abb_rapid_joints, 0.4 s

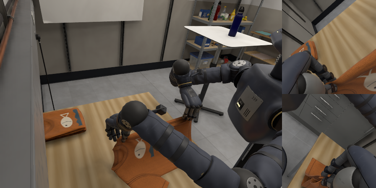R joints 64 18 -49 111 99 -93 -30, 362 26 142, -3 6 -100, -46 88 7, 0, tips 15 38 125, 22 51 126, 2 49 124, -12 47 121, -27 49 109. L joints 82 35 -63 68 95 -78 -32, 650 178 142, -1 1 -100, -47 88 1, 0, tips 16 -37 125, 22 -51 126, 5 -51 126, -12 -47 122, -28 -49 110. Torso joints 552. Base. Camera 628 625 637, -5 -83 -55, -99 -1 11
T_ROB_R: MoveAbsJ [64.2,17.7,-48.8,111.0,98.9,-93.3,-29.6], vmax, fine, tool0;
T_ROB_R: g_MoveTo 0.0;
T_ROB_R: Set_thumb [14.7,37.9,124.9];
T_ROB_R: Set_index [21.8,51.1,125.9];
T_ROB_R: Set_middle [1.8,49.3,124.5];
T_ROB_R: Set_ring [-12.4,46.8,121.1];
T_ROB_R: Set_little [-27.2,49.0,109.2];
T_ROB_L: MoveAbsJ [82.4,35.1,-62.6,67.9,94.5,-78.1,-32.1], vmax, fine, tool0;
T_ROB_L: g_MoveTo 0.0;
T_ROB_L: Set_thumb [15.9,-37.1,124.6];
T_ROB_L: Set_index [21.5,-50.6,125.8];
T_ROB_L: Set_middle [5.2,-50.8,125.6];
T_ROB_L: Set_ring [-12.4,-47.0,122.0];
T_ROB_L: Set_little [-27.9,-48.9,109.7];
Set_torso [551.7];
Set_base [0.0,0.0,0.0];

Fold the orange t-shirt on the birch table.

T_ROB_R: MoveAbsJ [58.7,22.3,-46.2,110.5,100.6,-91.9,-36.5], vmax, fine, tool0;
T_ROB_R: g_MoveTo 0.3;
T_ROB_R: Set_thumb [21.8,83.8,96.1];
T_ROB_R: Set_index [17.4,23.3,110.6];
T_ROB_R: Set_middle [4.7,37.6,117.6];
T_ROB_R: Set_ring [-12.4,47.1,121.6];
T_ROB_R: Set_little [-27.1,49.2,109.2];
T_ROB_L: MoveAbsJ [81.5,31.2,-63.8,64.8,92.3,-76.3,-32.2], vmax, fine, tool0;
T_ROB_L: Set_thumb [22.2,-82.0,96.9];
T_ROB_L: Set_index [17.7,-22.9,110.7];
T_ROB_L: Set_middle [4.7,-37.3,117.7];
T_ROB_L: Set_ring [-12.4,-47.3,122.0];
T_ROB_L: Set_little [-27.7,-49.3,109.6];
Set_torso [550.7];
